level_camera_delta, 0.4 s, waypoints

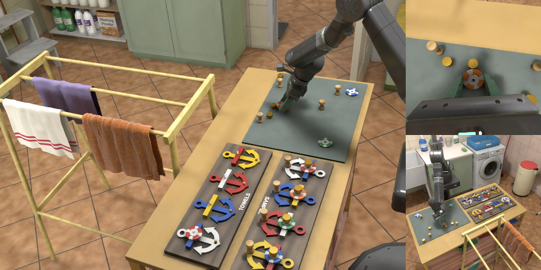R 196 1078 1446, -45 89 9, 18 0 98, 48. Base. Camera 1109, -7 64 77, 99 12 0

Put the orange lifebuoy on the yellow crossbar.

R500480500499500499495 B500499500
